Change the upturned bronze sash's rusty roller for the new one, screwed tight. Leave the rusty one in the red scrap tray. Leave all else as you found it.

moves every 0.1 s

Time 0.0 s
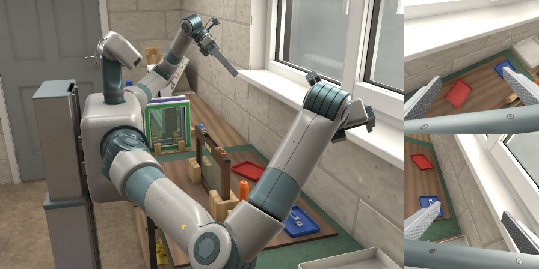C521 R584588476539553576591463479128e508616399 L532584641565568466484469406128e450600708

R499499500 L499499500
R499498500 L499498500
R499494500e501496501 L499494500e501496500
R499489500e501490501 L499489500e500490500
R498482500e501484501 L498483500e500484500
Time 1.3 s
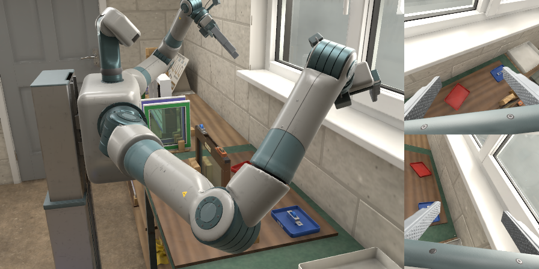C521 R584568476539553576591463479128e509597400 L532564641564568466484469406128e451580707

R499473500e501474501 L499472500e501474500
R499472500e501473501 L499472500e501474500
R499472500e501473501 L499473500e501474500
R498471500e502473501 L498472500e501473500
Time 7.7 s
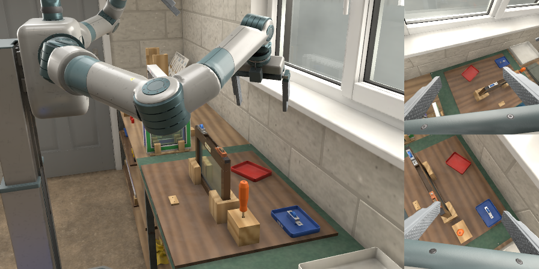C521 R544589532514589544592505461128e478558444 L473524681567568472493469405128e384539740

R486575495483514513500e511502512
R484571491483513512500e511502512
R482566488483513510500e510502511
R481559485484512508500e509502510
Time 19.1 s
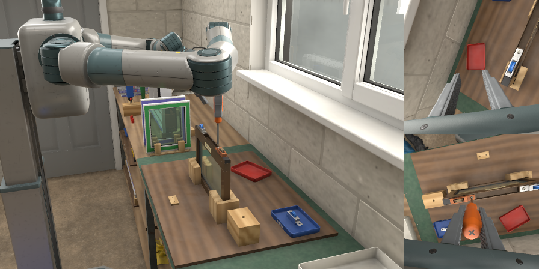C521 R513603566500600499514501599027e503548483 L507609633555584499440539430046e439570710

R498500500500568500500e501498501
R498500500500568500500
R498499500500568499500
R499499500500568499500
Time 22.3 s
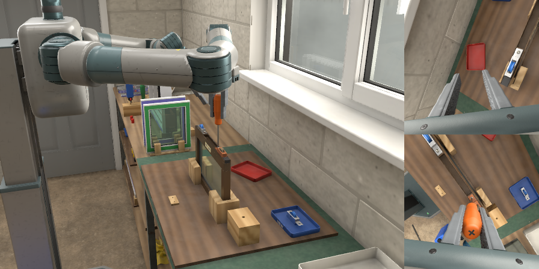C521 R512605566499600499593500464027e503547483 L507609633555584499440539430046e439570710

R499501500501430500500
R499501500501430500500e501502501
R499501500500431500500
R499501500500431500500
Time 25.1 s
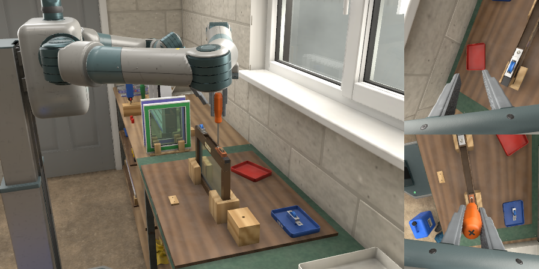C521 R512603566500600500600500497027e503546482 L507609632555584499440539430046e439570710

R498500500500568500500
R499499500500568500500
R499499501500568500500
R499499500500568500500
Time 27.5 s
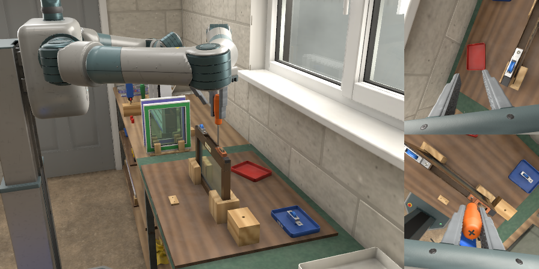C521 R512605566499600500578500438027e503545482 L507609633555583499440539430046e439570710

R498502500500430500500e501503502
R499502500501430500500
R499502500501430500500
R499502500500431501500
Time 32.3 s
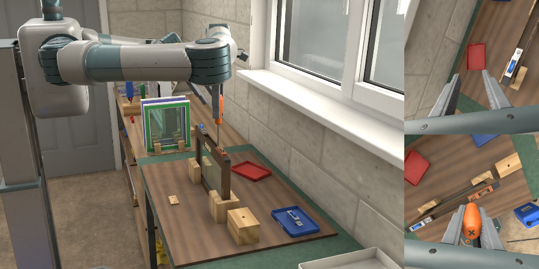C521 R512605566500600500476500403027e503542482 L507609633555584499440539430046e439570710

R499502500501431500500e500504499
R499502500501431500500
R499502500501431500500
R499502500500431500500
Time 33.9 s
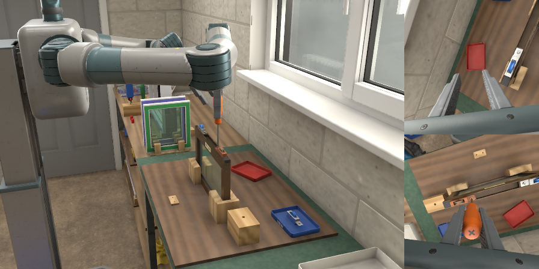C521 R512605566500600499504501600027e503545482 L507609633555584499440539430046e439570710

R499502500500431500500
R499501500500434500500
R499497500500451500500
R499493500
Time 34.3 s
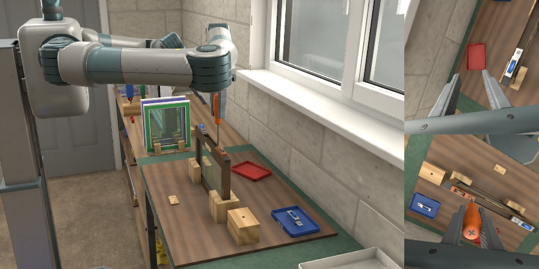C521 R513604566500600499439500579027e503546483 L507609633555584499440539430046e439570710

R499492500500510500500
R498494500500541500500
R498497500500560500500
R498499500500566500500e500496500
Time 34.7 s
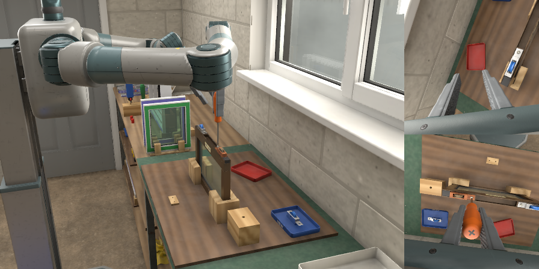C521 R512603566500600499481501598027e503546483 L507609633555583499440539430046e439570710

R499499500500567500500
R499499500500568500500
R499499500500568500500
R498500500500568500500
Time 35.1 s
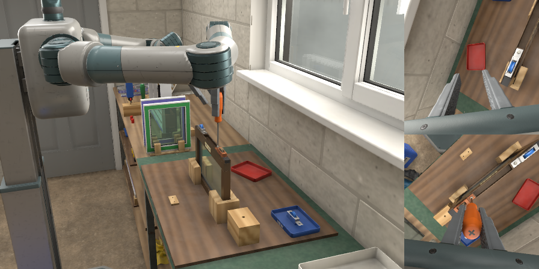C521 R513603566499600499560501580027e503544482 L507609633555584499440539430046e439570710

R498500500500568500500
R498500500500568499500e500495501
R499499500500568499500
R499499500500568500500
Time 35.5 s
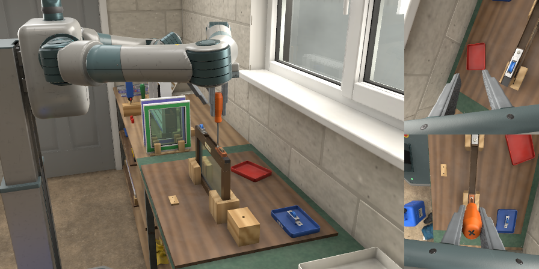C521 R512603566500600500600500509027e503543482 L507609632555584499440539430046e439570710

R499499500500568500500
R499499500500568500500
R499499500500568500500e500496501
R498500500500568500500
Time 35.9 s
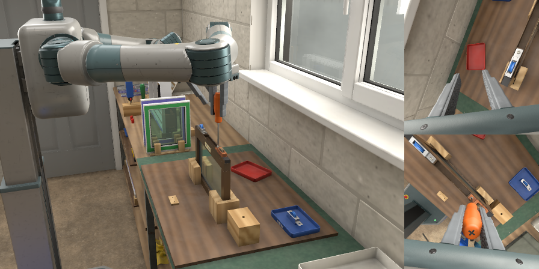C521 R513603566499600500573501432027e503542482 L507609632555584499440539430046e439570710

R498500500500568500500
R498500500500568500500
R499499500499568500500
R499499500499568500500e501496503
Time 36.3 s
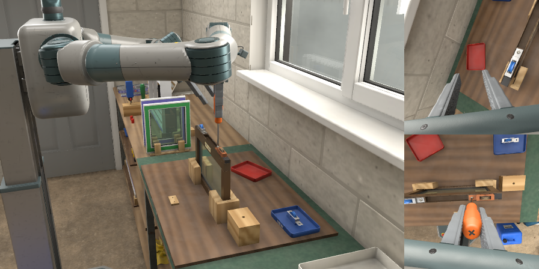C521 R512604566499600500499500400027e503541481 L507609632555584499440539430046e439570710

R499499500499568500500
R499499500500565499500
R498502500500553499500e500498501
R498504500500537500500
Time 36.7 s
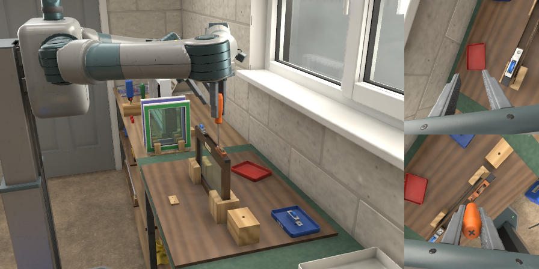C521 R512604566500600500432500427027e503540481 L507609633555584499440539430046e439570710

R499504500500520500500
R499503500500509500500
hold
hold
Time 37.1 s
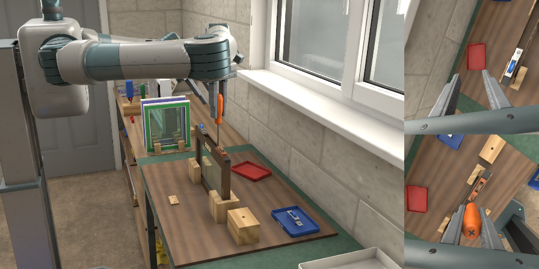C521 R512604566500600500423500436027e503540482 L507609633555583499440539430046e439570710

hold
R499502500500476500500
R499502500500453500500
R499502500500437500500e501505501
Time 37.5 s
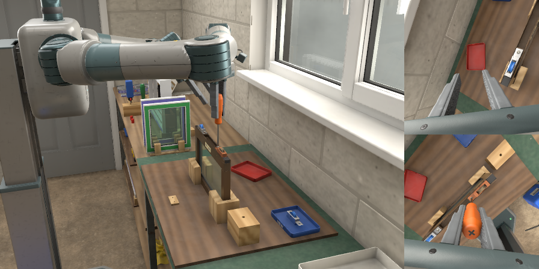C521 R512604566500600500448500414027e503540482 L507609633555583499440539430046e439570710

R499502500501432500500
R499502500501431500500
R499502500501431500500
R499502500500431500500e501505502
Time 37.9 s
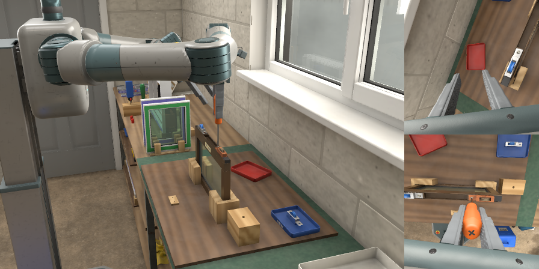C521 R512604566500600500528500404027e503542482 L507609632555583499440539430046e439570710

R499502500500431500500
R499502500500431500500
R499502500501430500500
R499502500501430500500e500504500
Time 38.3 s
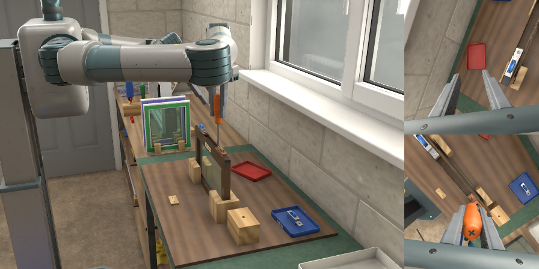C521 R512604566500600499590500457027e503543482 L507609633555583499440539430046e439570710

R499502500501431500500
R499502500500431500500
R499502500500431500500
R499502500500431500500
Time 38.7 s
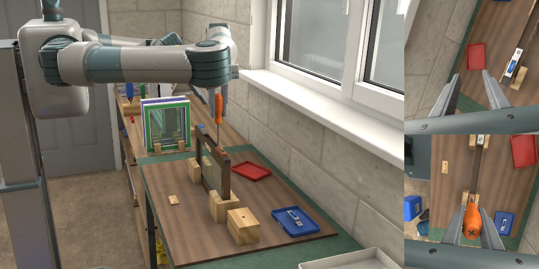C521 R512604566500600499593500538027e503544482 L507609633555583499440539430046e439570710

R499502500500431501500e501503502
R499502500500430501500
R499502500500430500500
R499502500500431500500
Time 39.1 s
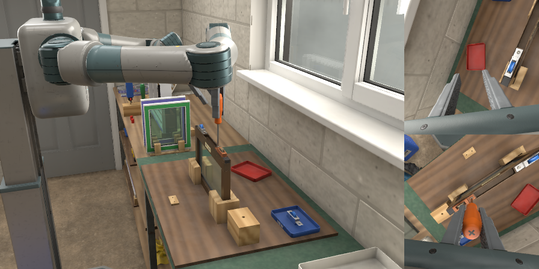C521 R512604566500600499534501594027e503544483 L507609632555584499440539430046e439570710

R499502500500431500500
R499502500500431500500e500503500
R499501500500434500500
R499497500500451500500
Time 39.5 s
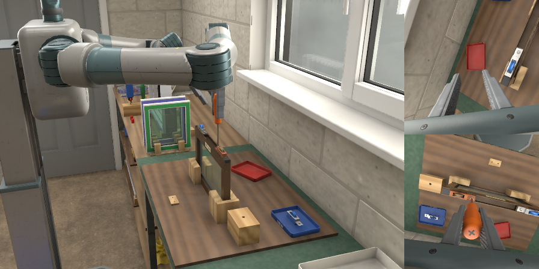C521 R512604566500600499456501590027e503545482 L507609633555584499440539430046e439570710

R499493500500475500500
R499492500500510500500
R498494500500541500500
R498497500500559500500
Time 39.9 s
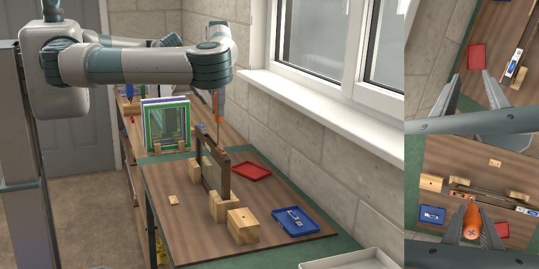C521 R512603566500600499471501596027e503544483 L507609633555584499440539430046e440570710

R498498500500566500500e500495500
R499499500500567500500
R499499500500568500500
R499500500500568500500
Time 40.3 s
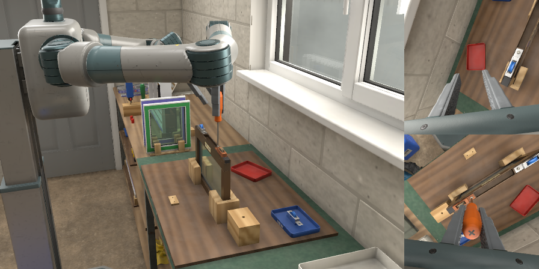C521 R512603566499600499551501586027e503543482 L507609633555584499440539430046e439570710

R499500500500568500500
R498500500500568500500
R498500500500568499500e500496500
R498499500500568499500
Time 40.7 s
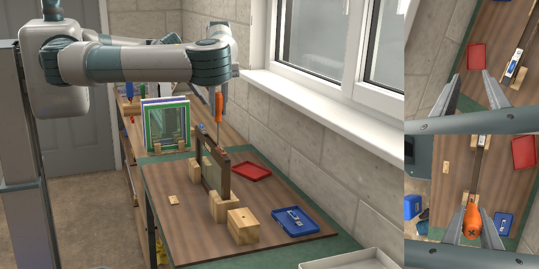C521 R512603566499600500598501520027e503543482 L507609632555584499440539430046e439570710

R499499500500568500500
R499500500500568500500
R499500500500568500500e500496501
R499499500500568500500
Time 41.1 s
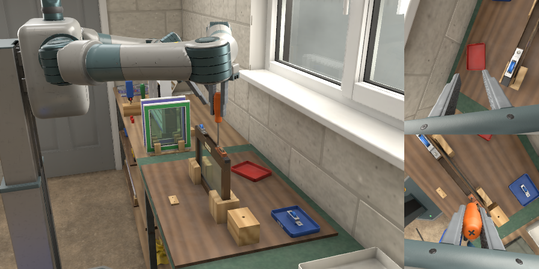C521 R513603566499600500580501441027e503541482 L507609632555584499440539430046e439570710

R498499500500568500500
R498499500500568500500
R498500500499568500500e501496503
R499499500499568500500
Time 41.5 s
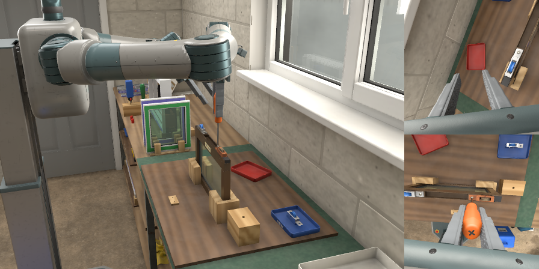C521 R512603566499600500510500400027e502540481 L507609632555584499440539430046e439570710

R499499500500568500500
R499499500500568499500
R499500500500565499500e500496502
R499503500500553500500
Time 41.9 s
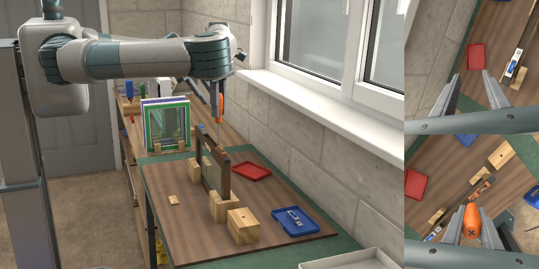C521 R513604566500600500435501424027e502538481 L507609633555584499440539430046e439570710

R499505500500537500500
R499504500500521500500
hold
hold
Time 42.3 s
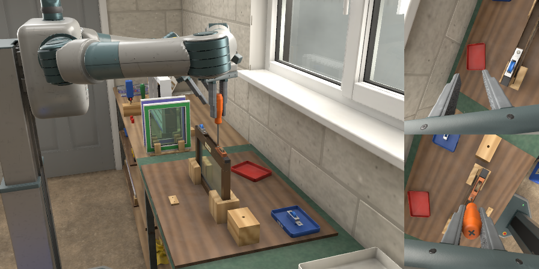C521 R512604566500600500417500444027e502538481 L507609633555583499440539430046e439570710

hold
hold
R499503500500476500500
R499503500500453500500
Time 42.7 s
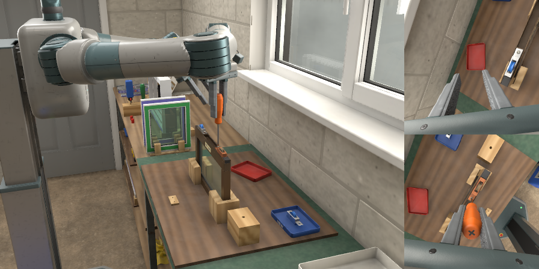C521 R512604566500600500426500432027e502538481 L507609633555583499440539430046e439570710

R499503500500436500500e501505501
R499503500500432500500
R499503500500431500500
R499503500501431500500
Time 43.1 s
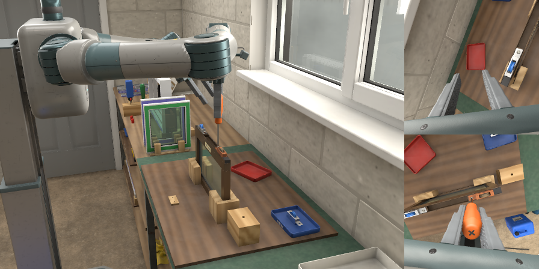C521 R512604566500600500498500400027e503539482 L507609633555583499440539430046e439570710

R499503500501431500500e500505499
R499503500501431500500
R499503500501431500500
R499503500500431500500
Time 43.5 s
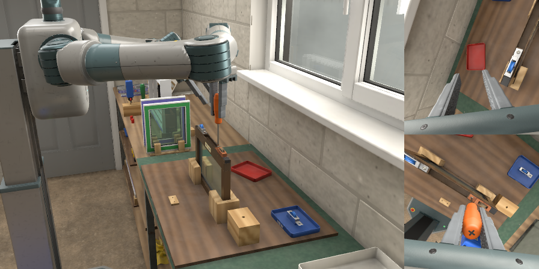C521 R512604566500600500573500431027e503540482 L507609632555583499440539430046e439570710

R499503500500431500500
R499503500500430500500e501505501
R498503500500430501500
R499503500501430501500
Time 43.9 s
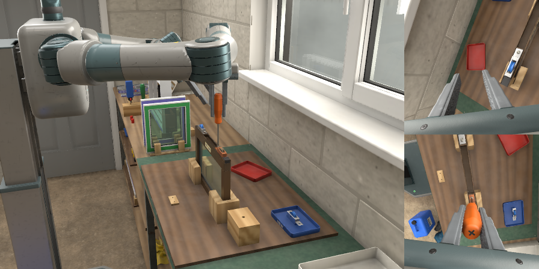C521 R512604566500600499600500508027e503541482 L507609632555583499440539430046e439570710

R499503500501431501500
R499503500501431500500
R498503500500431500500e501504502
R498503500500431500500
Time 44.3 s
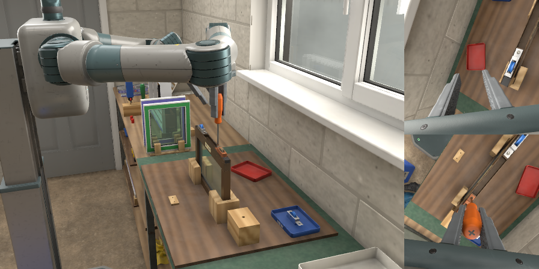C521 R512604566500600499561501579027e503543482 L507609632555583499440539430046e439570710

R499503500500431500500
R499503500500434501500
R499503500500453501500
hold
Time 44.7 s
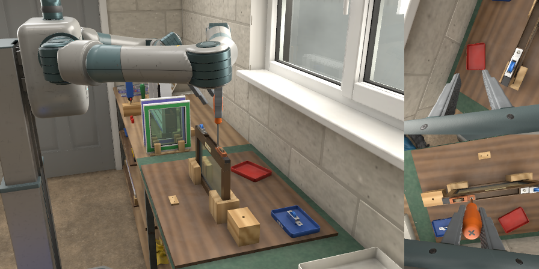C521 R513604566500600499497501600027e503544483 L507609633555584499440539430046e439570710

hold
hold
hold
R498492499 L500502489501503502484
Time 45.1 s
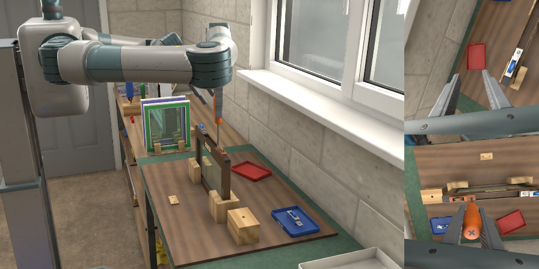C521 R513604566500600499494501600027e503544483 L507609632555584499440539430044e439569710

R499482497 L501505477501506505500
R505475483500501500500 L502508462502510509500
R512478467500504500500e488488473 L502510452502512512500
R517491452500506500500 L501512444503515513500
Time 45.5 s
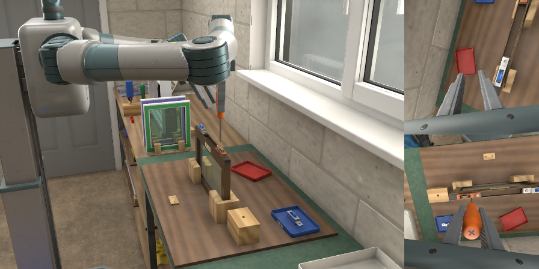C521 R515597559500600499496501600027e501541478 L508612619545589495428533439030e447569702

R520505445500507500500 L502513439503516514500
R520518445500507500500 L502513439503516514500
R519527447500508500500 L503513440504516515500
R518534450500508500500 L502514441505516514500
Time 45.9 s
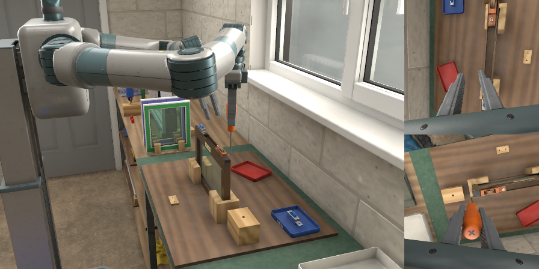C521 R523604540499600500506500600027e494544463 L510617597526596492412520457030e460568683

R517536452499508499500 L502513442506516514500
R516539454499507499500 L502512442506516513500
R515542458499506499500e482514477 L502511444506516513500
R511548468500505500500 L502511449506515511500
